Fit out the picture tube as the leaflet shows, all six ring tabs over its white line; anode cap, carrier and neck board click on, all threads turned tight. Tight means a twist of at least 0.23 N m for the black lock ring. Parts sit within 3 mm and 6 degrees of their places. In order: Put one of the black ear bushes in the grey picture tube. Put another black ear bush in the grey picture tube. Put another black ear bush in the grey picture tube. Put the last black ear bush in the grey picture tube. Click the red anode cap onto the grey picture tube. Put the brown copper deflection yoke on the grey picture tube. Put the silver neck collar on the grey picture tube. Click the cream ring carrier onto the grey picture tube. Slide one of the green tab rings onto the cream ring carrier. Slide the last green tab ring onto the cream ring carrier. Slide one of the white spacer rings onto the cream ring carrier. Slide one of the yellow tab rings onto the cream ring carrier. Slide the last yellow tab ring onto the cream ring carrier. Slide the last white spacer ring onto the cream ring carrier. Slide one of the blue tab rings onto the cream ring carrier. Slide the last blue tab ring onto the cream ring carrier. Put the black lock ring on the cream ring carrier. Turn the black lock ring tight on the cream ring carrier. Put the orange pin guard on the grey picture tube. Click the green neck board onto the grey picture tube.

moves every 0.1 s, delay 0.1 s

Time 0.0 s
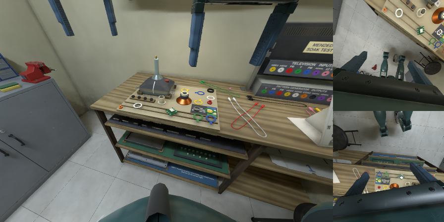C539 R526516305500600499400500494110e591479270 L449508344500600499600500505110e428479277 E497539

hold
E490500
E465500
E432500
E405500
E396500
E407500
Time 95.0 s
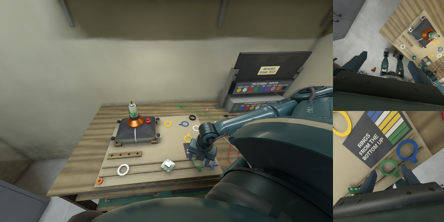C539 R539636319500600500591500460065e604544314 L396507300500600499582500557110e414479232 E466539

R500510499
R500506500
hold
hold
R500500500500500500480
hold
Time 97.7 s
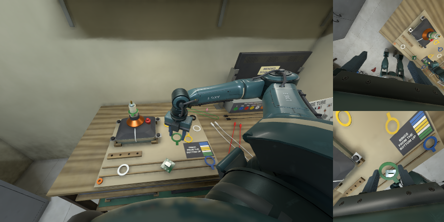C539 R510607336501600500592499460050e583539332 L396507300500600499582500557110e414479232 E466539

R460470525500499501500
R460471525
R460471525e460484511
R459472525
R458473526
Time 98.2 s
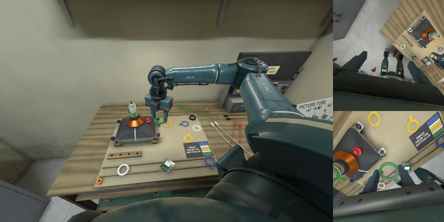C539 R489592349500600500592500461050e563532340 L396507300500600499582500557110e414479232 E466539

R458475526
R457477527
R457479527500499500500
R458485526
R461492524
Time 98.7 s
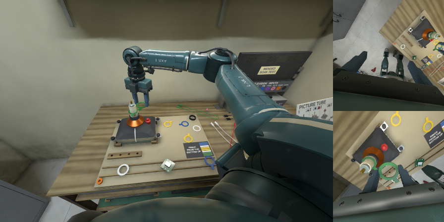C539 R466579363500600499592499462050e538527342 L396507300500600499582500557110e414479232 E466539

R470503519
R481512513
R491518508
R497518504
R500512501
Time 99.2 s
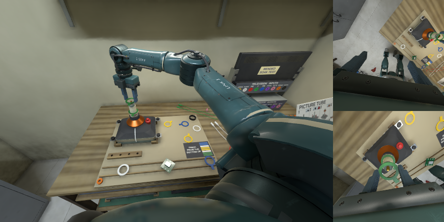C539 R453580371500600499593499462050e520529339 L396507300500600499582500557110e414479232 E466539

hold
hold
R500500500
hold
R500502501500497500500
R500503501500493500500
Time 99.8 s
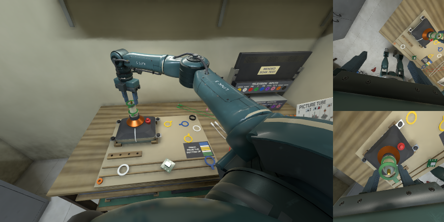C539 R453584372500600500593500462050e520530339 L396507300500600499582500557110e414479232 E466539

R500504501500491500500
R500505500500492500500
R500513500500495500500
R501522500
R501527501
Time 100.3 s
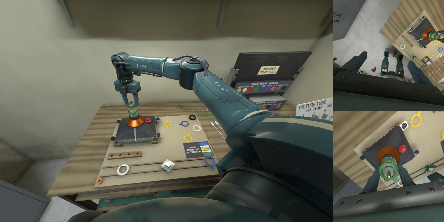C539 R453588372500600500597500474050e520532339 L396507300500600499582500557110e414479232 E466539

R500525501
R500517500
R500508500
R500502500
hold
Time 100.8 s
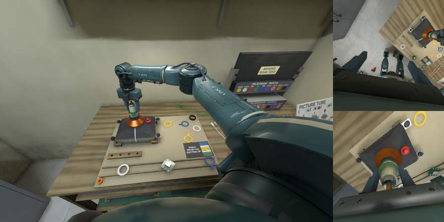C539 R453597372500600500597500474050e521537340 L396507300500600499582500557110e414479232 E466539

hold
R500501500500500500512
hold
hold
hold
R500493500
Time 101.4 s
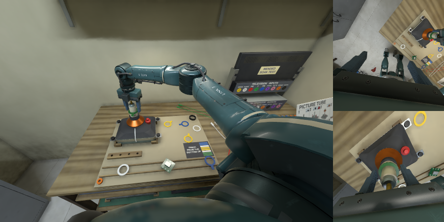C539 R453597372500600500597500474062e521537340 L396507300500600499582500557110e414479232 E466539

R501483500500501500500
R504472503500502500500
R509465507500503500500
R517466513500504500500
R526475517500504500500
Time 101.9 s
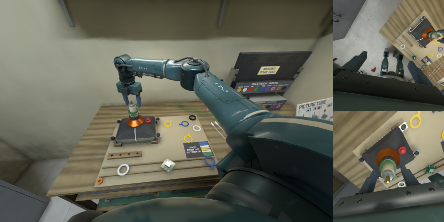C539 R455587373500600500596500472062e522532340 L396507300500600499582500557110e414479232 E466539

R536487521500505500504
R544498523500505500500
R549509523500505500500
R550517520500505500500
R550522516500505500500
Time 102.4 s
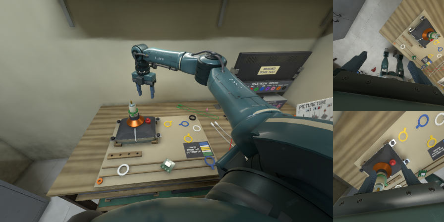C539 R474582384500600500593500463066e536530342 L396507300500600499582500557110e414479232 E466539

R549525512500505500500
R548527509500505500500e538507498
R548529506500506499500e535508497
R547529504500506500500
R546531501500505500500
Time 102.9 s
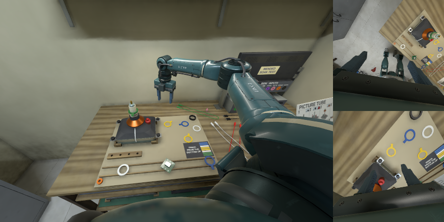C539 R499595390500600500589500455066e557535342 L396507300500600499582500557110e414479232 E466539

R546533499500505500500
R545533497500505500500
R545534494500505500500
R544534492500505500500
R543534490500505500500
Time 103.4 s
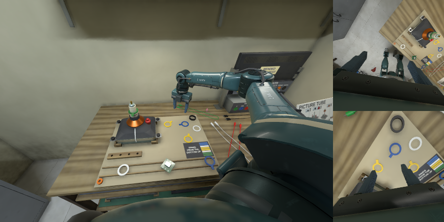C539 R523612389500600500584500446066e575541337 L396508300500600499582500557110e414479232 E466539

R542534487500505500500
R541533485500505500500
R538532484500505500500
R531527486500504500500
R522519489500503499500
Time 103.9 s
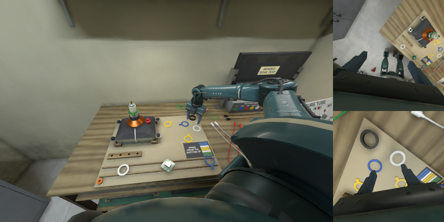C539 R545629382500600500579500439066e589545329 L396508300500600499582500557110e414479232 E466539

R512511493
R505505496500501500500
hold
hold
hold
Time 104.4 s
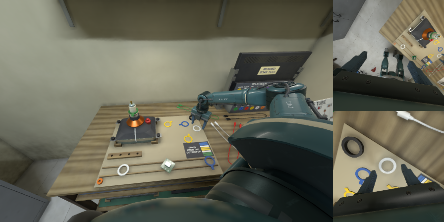C539 R551635379500600500577500436066e592546326 L396508300500600499582500557110e414479232 E466539

R498505502
R497511503
R498516502499500500500
R499517501
R500512500
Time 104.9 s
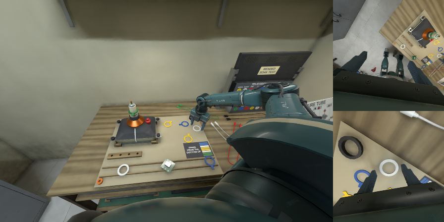C539 R550640380500600500577500436066e590547327 L396508300500600499582500557110e414479232 E466539

R500506500
R500502500
hold
hold
R500500500500500500479
hold
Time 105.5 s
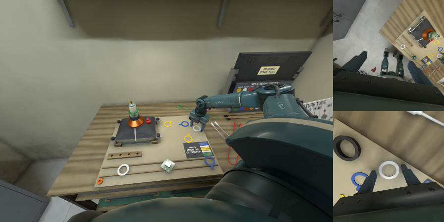C539 R550642380500600500577500436066e589549328 L396508300500600499582500557110e414479232 E466539

hold
hold
hold
hold
R500500500500500500495
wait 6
R501500499
hold
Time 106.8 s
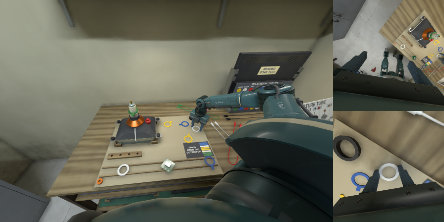C539 R550642380500600500577500436050e589549328 L396508300500600499582500557110e414479232 E466539

hold
hold
R500500500500500500512
hold
hold
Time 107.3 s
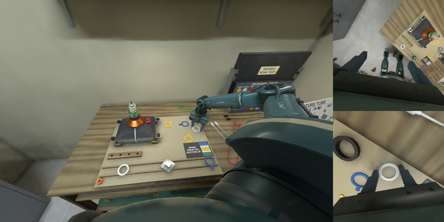C539 R551642379500600500577500436055e589549328 L396508300500600499582500557110e414479232 E466539

hold
R500500500500511500500
R500500500500532500500e499497501
R500500500500537500500
R499500500500522500500
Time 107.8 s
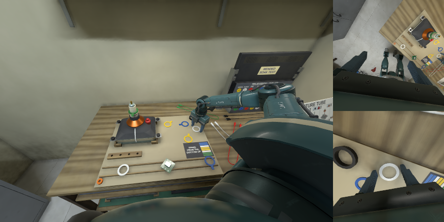C539 R551642379500600500556500417062e589548328 L396508300500600499582500557110e414479232 E466539

hold
R500500500
hold
R500500500500500500483
hold
hold
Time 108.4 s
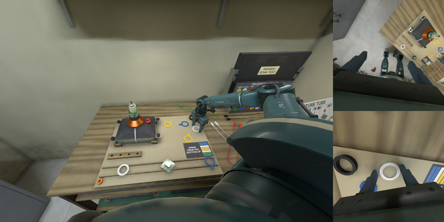C539 R550642379500600500547500412056e589548328 L396508300500600499582500557110e414479232 E466539

hold
hold
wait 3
R498491500500499500509
R494481500500498500500
R483470499500497500500
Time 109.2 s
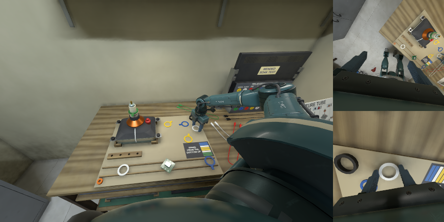C539 R550640379500600500548500412053e589548328 L396508300500600499582500557110e414479232 E466539

R473465498500496500509
R465463497500495500500
R461463497500495500500
R458463497500495500500
R457464497500495500500
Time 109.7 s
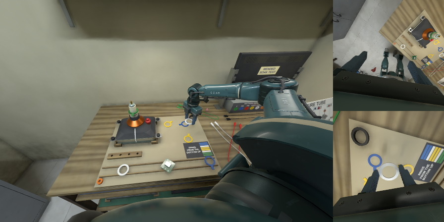C539 R534622378500600500554500416054e588544330 L396508300500600499582500557110e414479232 E466539

R456466497500495500500e477489514 Le500501500
R456466497500495500500
R455467497500495500500
R455468496499495500500
R454469497500495500500
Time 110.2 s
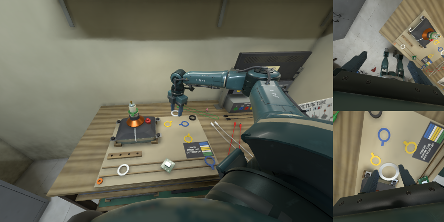C539 R513606377500600500561500421054e576539336 L396507300500600499582500557110e414479232 E466539

R454469496500495500500
R453470496500495501500
R453471496500495501500
R452472497500495500500e457485505
R452473497500495500500
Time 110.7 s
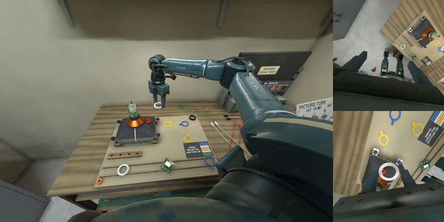C539 R487588375500600500569500427054e557533342 L396507300500600499582500557110e414479232 E466539

R451475496500495500500
R450478496500495500500
R452484496500495500500
R456491496500495500500
R466502497
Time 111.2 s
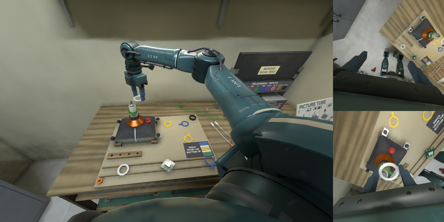C539 R461577373500600499575499434054e531527341 L396507300500600499582500557110e414479232 E466539

R478511499501498501500
R490517500501498501500
R497518500
R500512500
hold
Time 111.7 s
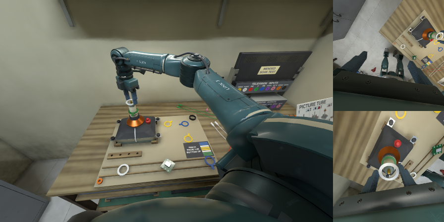C539 R453582372500600500577500437054e521530339 L396507300500600499582500557110e414479232 E466539

hold
R500500500
hold
R500503500
R500507500
R500515500
R500522500
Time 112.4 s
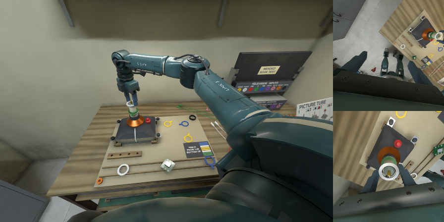C539 R453585372500600500577500437054e521531339 L396507300500600499582500557110e414479232 E466539

R500525500
R500523500
R500516500
R500508500
hold
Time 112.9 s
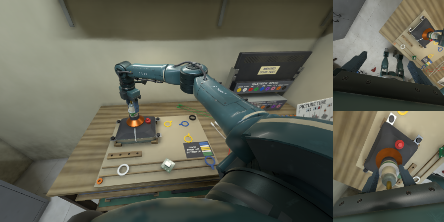C539 R453596372500600500577500437054e521536340 L396507300500600499582500557110e414479232 E466539

hold
R500501500500500500510
R500501500500500500509
hold
hold
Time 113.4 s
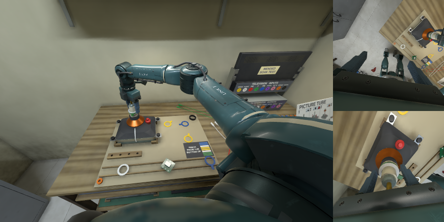C539 R453596372500600500577500437063e521537340 L396507300500600499582500557110e414479232 E466539

R501498501
R502494502
R504491504
R513494512
R524499521
R536506528500499500500
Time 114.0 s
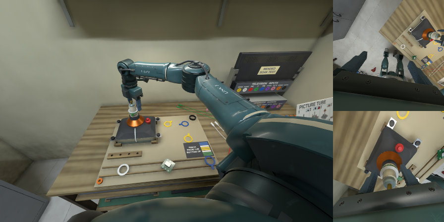C539 R457594375500600500577500437063e523535340 L396507300500600499582500557110e414479232 E466539

R544511529500498500503
R549515526
R551517521
R552519514500499499500
R553521508
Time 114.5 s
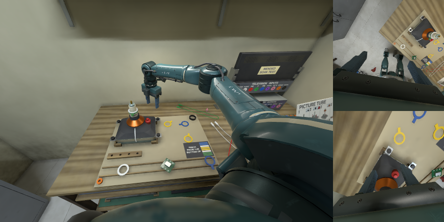C539 R481600388500600500578500438063e539538343 L396507300500600499582500557110e414479232 E466539

R553523500500499500500
R552524494
R549525486500499500500e547502491
R547525480e545502488
R543525473499499500500
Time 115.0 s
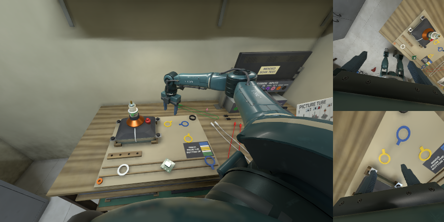C539 R507613385500600500580500440066e563542341 L396507300500600499582500557110e414479232 E466539

R541526468499499500500
R537526464500498499500
R533526461
R527526460
R523526463499499500500
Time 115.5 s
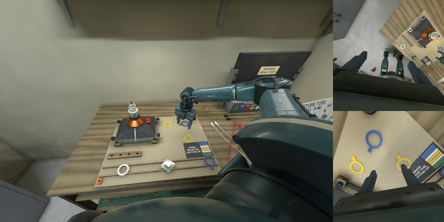C539 R527626368500600500581500441066e585545331 L396508300500600499582500557110e414479232 E466539

R515523473
R508518484
R503510493500500500500
hold
hold
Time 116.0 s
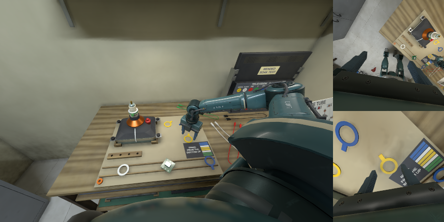C539 R533635357500600500581500442066e592546326 L396508300500600499582500557110e414479232 E466539

hold
R500505499
R500511499
R500515499
R500515500
R500511500
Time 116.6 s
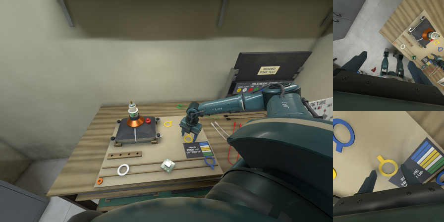C539 R533640357500600499581499442066e591547327 L396507300500600499582500557110e414479232 E466539

R500506500
hold
hold
R500500500501499500479
hold
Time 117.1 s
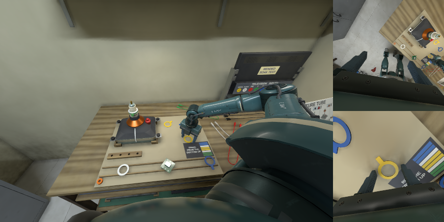C539 R533642357500600500581500442066e590548328 L396507300500600499582500557110e414479232 E466539

R500500500500500500500
hold
hold
hold
R499493500500496500509
R497485501500491500500
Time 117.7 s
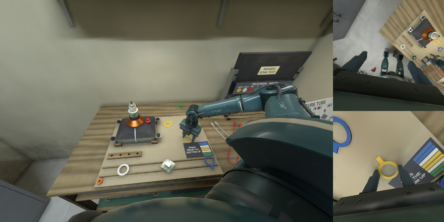C539 R533642357500600500582500442050e590548327 L396508300500600499582500557110e414479232 E466539

R494480501500486500500
R491479502500483500500
R490479502500481500500
R489479502500480500509e497494503
R489480501500480500500e495494504
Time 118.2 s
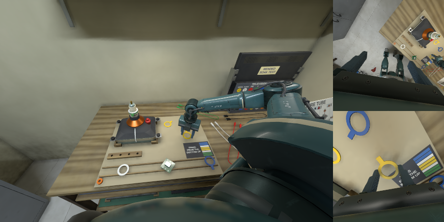C539 R530634357500600500592500461050e591546327 L396508300500600499582500557110e414479232 E466539

R488480502500480500500e495495504
R488480502499480499500e494495505
R488480502500480500500
R488481502500480500500
R487481502500481500500
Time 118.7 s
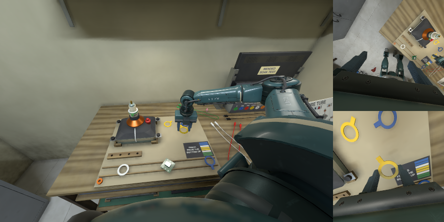C539 R523622359500600500600500500050e588543329 L396507300500600499582500557110e414479232 E466539

R486480503500481500500
R487481502500480500500
R487481502500480500500
R487482502500480499500
R486482502500480499500
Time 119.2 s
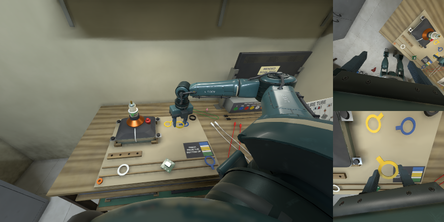C539 R517613360500600500595500532050e585541332 L396507300500600499582500557110e414479232 E466539

R485482503500480500500
R485482503500481500500
R485482503500481500500
R485482503500480500500e487490506
R485483503500480500500e487491506
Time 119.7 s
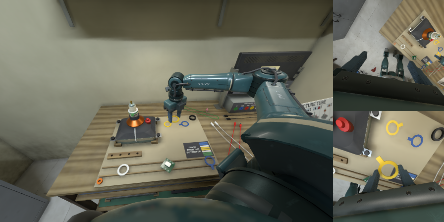C539 R509603361500600500575500566050e579539335 L396507300500600499582500557110e414479232 E466539

R485483502500480500500
R484483502500480500500
R484483503500481500500
R483484503500481500500
R483484503500480500500
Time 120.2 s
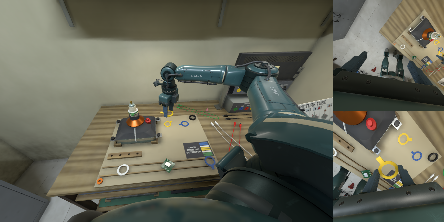C539 R501594362500600500547500589050e572535338 L396507300500600499582500557110e414479232 E466539

R483484503500480500500
R483485503500480500500
R482486503500480500500
R482486503500480500500
R482486503500480500500
